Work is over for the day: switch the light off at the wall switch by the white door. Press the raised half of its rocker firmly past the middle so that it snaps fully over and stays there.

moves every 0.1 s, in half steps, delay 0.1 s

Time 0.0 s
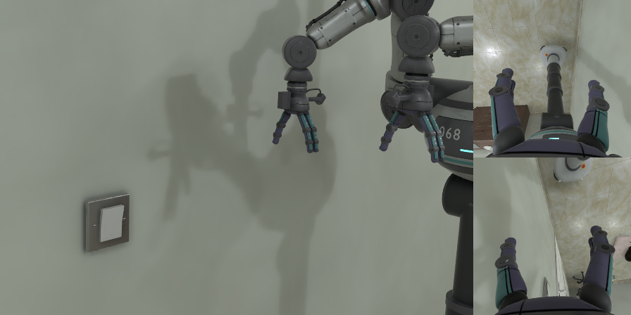C512 R529560579500600500565500424084t500450596i508549597m492549597e577488583 L568550515500600500435500576083t500550596i508451597m492451597e621505498

hold
R500504500 L500504500
R500514500e500514500 L500514500e500514500
R500528500e502530501 L500528500e500530500
R500540500e500540500 L502540501e500540500
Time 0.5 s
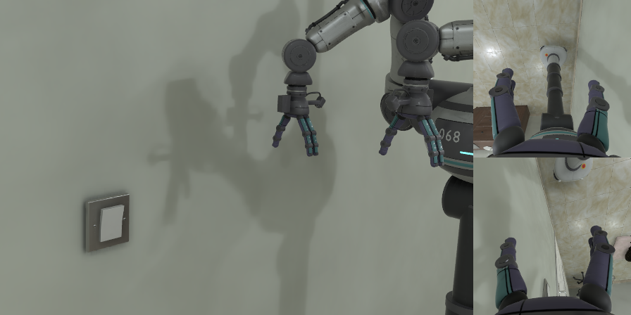C512 R529562579500600500565500424084t500450596i508549597m492549597e576489583 L568552515500600500435500576083t500550596i508451597m492451597e621506498

R500548500e496542500 L502548501e499544497
R502548501e496542500 L500548500e498544499
R502542501e500540500 L500542500e500540500
R500538500e500540500 L500538500e500540500
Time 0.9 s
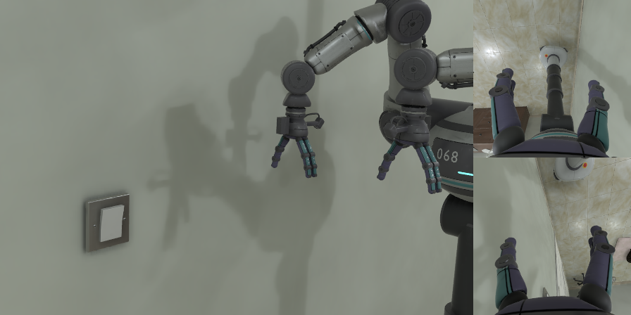C512 R529573579500600500565500424084t500450596i508549597m492549597e576498583 L568563515500600500435500576083t500550596i508451597m492451597e621515498

R500538500e500540500 L502538501e500540500
R502538501e502540501 L502538501e500540500
R502540501e500540500 L500540500e500540500
R500540500e500540500 L500540500e500540500
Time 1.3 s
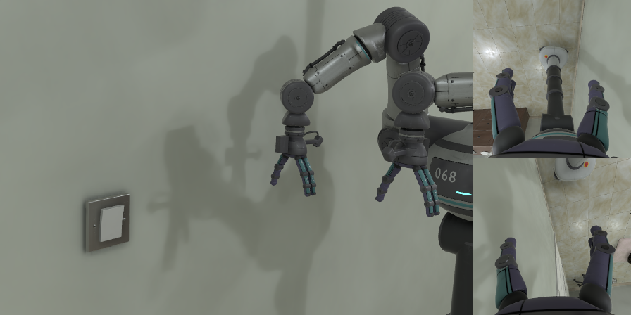C512 R529581580500600500565500424084t500450596i508549597m492549597e576507583 L568571515500600500435500576083t500550596i508451597m492451597e621524498

R500540500e500540500 L500540500e500540500
R500538500e502540501 L500538500e500540500
R500532500e504540500 L502532501e501538503
R500522500e507534500 L502522501e502532504
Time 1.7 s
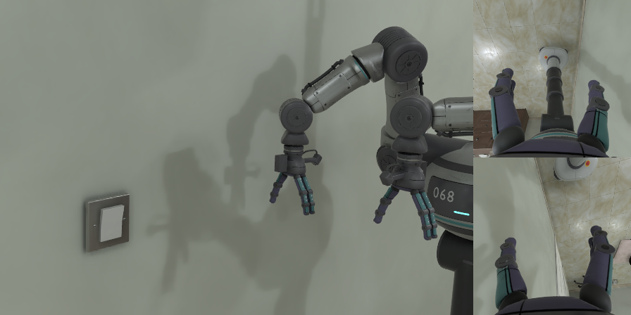C512 R529591579500600500565500424084t500450596i508549597m492549597e576518583 L568581515500600500435500576083t500550596i508451597m492451597e621535498

hold
hold
hold
R502502501
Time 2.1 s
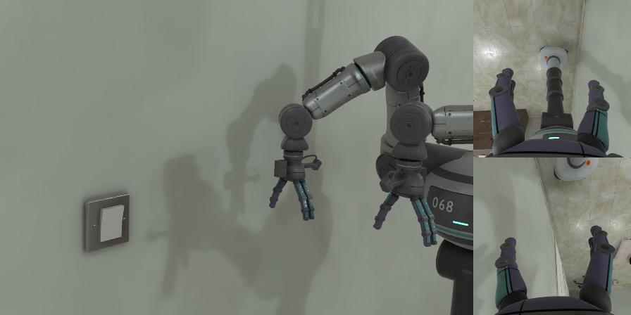C512 R529592579500600500565500424084t500450596i508549597m492549597e577521583 L568582515500600500435500576083t500550596i508451597m492451597e621537498

hold
R500500500
R496498491495502504500
R491496480490506508500
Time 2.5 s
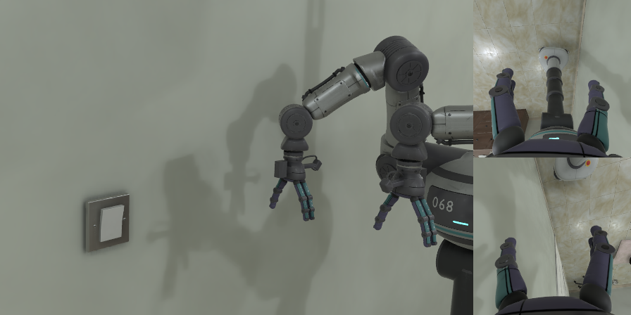C512 R529592579499600498564499423084t500450596i508549597m492549597e577520583 L568582515500600500435500576083t500550596i508451597m492451597e621537498

R486492465483510513500
R482490453478512517500
R478488448476514520500
R475488446473514521500
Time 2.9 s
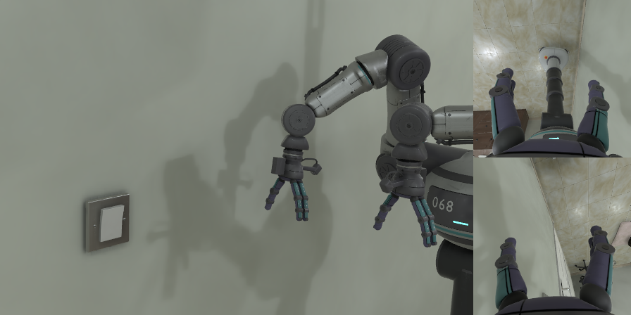C512 R525590571488598486559496419084t500450596i508549597m492549597e577520584 L568582515500600500435500576083t500550596i508451597m492451597e621537498

R471488444472516522500
R470488446472516522500e496500502
R469486448472514522500e492502502
R468488446472514522500
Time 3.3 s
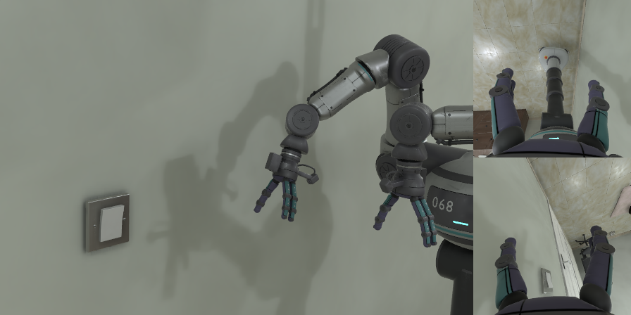C512 R518587558470590469550487414084t500450596i508549597m492549597e577520585 L568582515500600500435500576083t500550596i508451597m492451597e621537498

R466488448473516521500
R465488450471516520500
R464488449472514522500
R463490450472514522500
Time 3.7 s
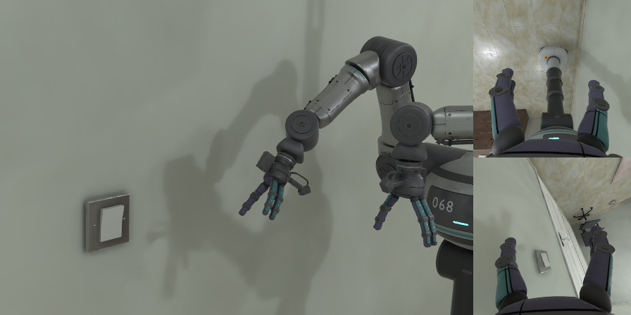C512 R509584545449573454542475413084t500450596i508549597m492549597e569520589 L568582515500600500435500576083t500550596i508451597m492451597e621537498

R459490453473516521500
R457488456473516521500 L499500502
R455486455472516522500
R454484457471516524500
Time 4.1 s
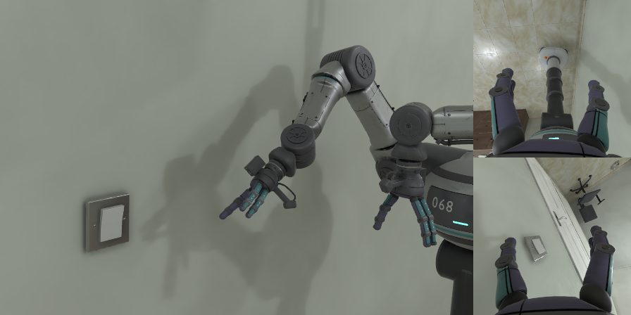C512 R501582536435556448538464415084t500450596i508549597m492549597e555525597 L568582515500600500435500576083t500550596i508451597m492451597e621537498

R453486459472516522500
R451488462472516522500
R450490464472514522500
R449490465472514522500e470554469
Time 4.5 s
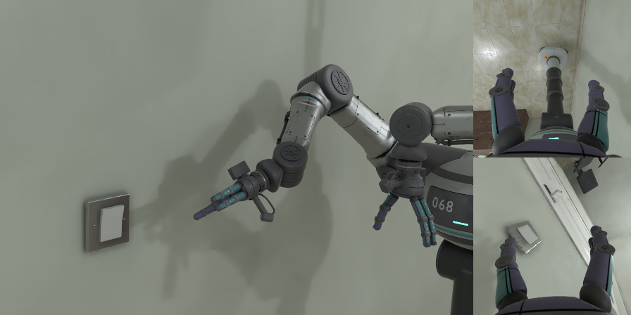C512 R490579527421532448534452419084t500450596i508549597m492549597e544536594 L568582515500600500435500576083t500550596i508451597m492451597e621537498

R446490469472516522500e476556466
R444490472473516521500e482558461
R446490478476514520500
R450492482477512518500
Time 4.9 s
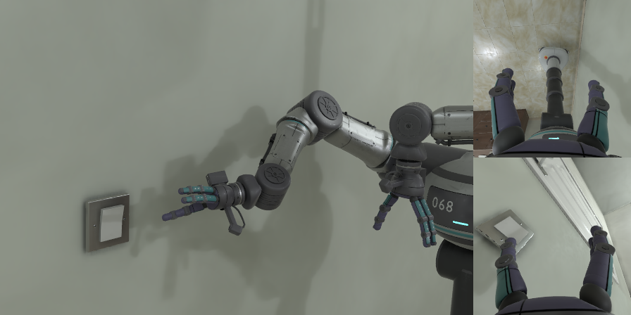C512 R476576520411505454534441427084t500450596i508549597m492549597e538551584 L568582515500600500435500576083t500550596i508451597m492451597e621537498

R463494488483508513500
R477496495489506510500
R489496498
hold
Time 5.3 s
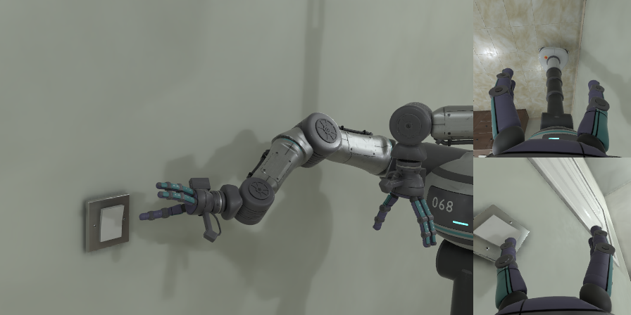C512 R470575518409494459535437431084t500450596i508549597m492549597e538558580 L568582515500600500435500576083t500550596i508451597m492451597e621537498

hold
hold
R485500502
R468498506
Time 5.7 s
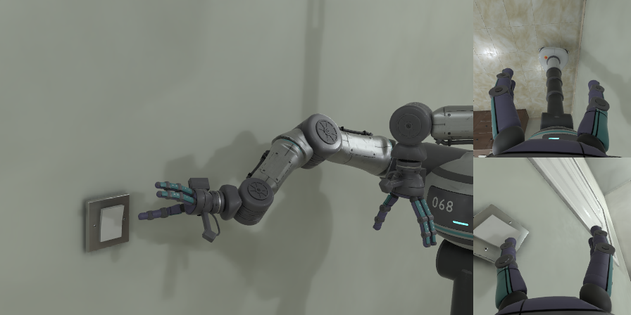C512 R469575518409494459535437431084t500450596i508549597m492549597e538558579 L568582515500600500435500576083t500550596i508451597m492451597e621537498

R460498510
R460498515
R469500516
R480500516
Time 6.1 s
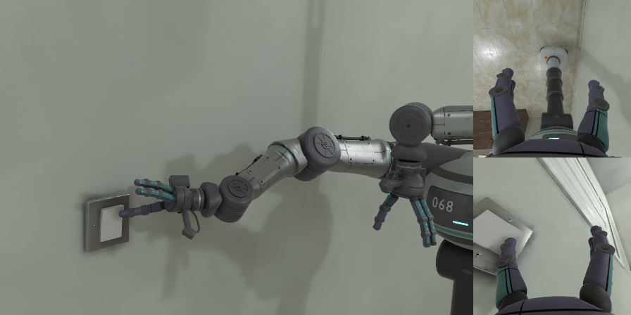C512 R460575521409494458535437431084t500451596i508549597m492549597e537565577 L568582515500600500435500576083t500550596i508451597m492451597e621537498

R485498516
R484498514
R484498514
Rt500493497
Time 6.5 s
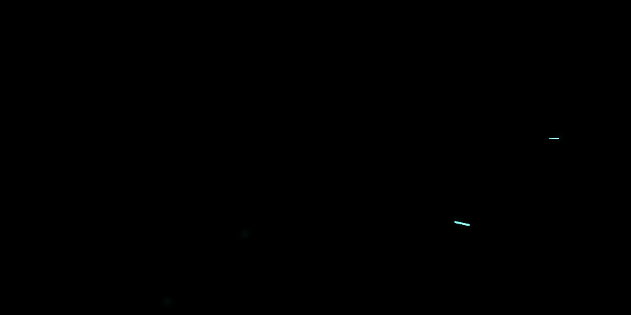C512 R459575522409495458535436431082t500456598i508549597m492549597e537566578 L568582515500600500435500576083t500550596i508451597m492451597e621537498

R500500504t500490497 L496500502
R514500497502500501500t500488496 L496500502
R543502487507496497500t500487495
R572504486513492491500t500490495
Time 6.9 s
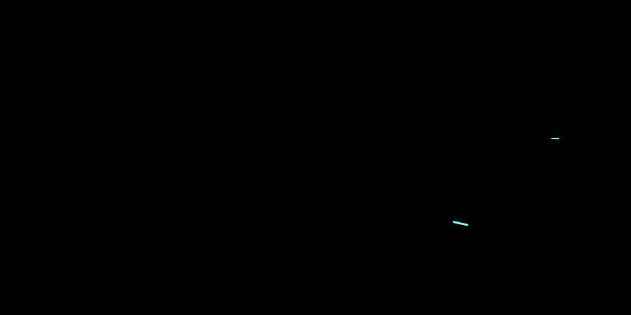C512 R462575521409497458535437430084t500448596i508549597m492549597e537561580 L567582516500600500436500576083t500550596i508451597m492451597e621537499

R587508498521488485500t500500499
R584510513525488483500t500504502e508428548
R565508520522488483500t500505502
R543506518516490486500
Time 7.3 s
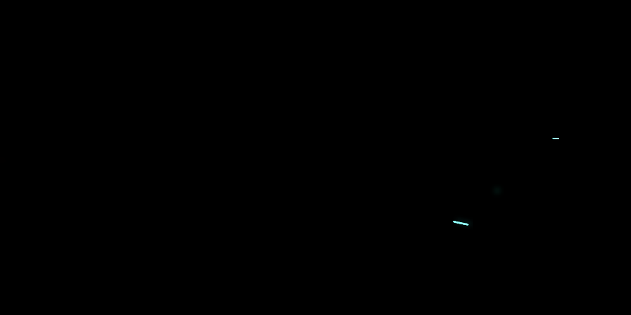C512 R480577523414515451534445424084t500449596i508549597m492549597e539546589 L568582515500600500435500576083t500550596i508451597m492451597e621537498

R522504509509496494500
hold
hold
R500500500
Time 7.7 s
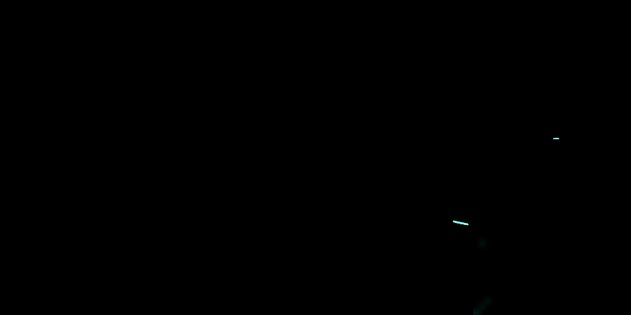C512 R482578524416519450534447423084t500450596i508549597m492549597e539544590 L568582515500600500435500576083t500550596i508451597m492451597e621537498

hold
hold
hold
hold
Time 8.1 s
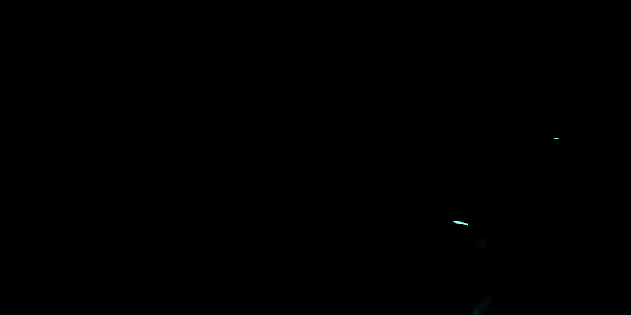C512 R482578524416519450534447423084t500450596i508549597m492549597e539544590 L568582515500600500435500576083t500550596i508451597m492451597e621537498

hold
hold
hold
hold
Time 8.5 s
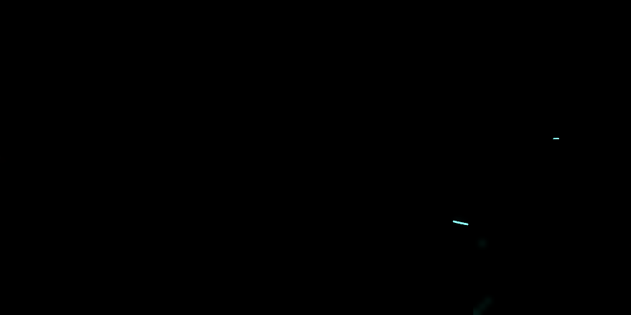C512 R482578524416519450534447423084t500450596i508549597m492549597e539544590 L568582515500600500435500576083t500550596i508451597m492451597e621537498

hold
hold
hold
hold
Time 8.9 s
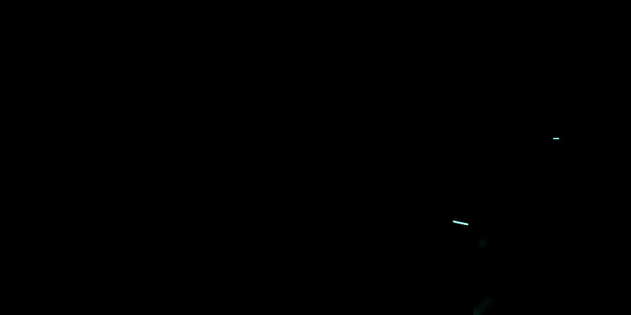C512 R482578524416519450534447423084t500450596i508549597m492549597e539544590 L568582515500600500435500576083t500550596i508451597m492451597e621537498

done
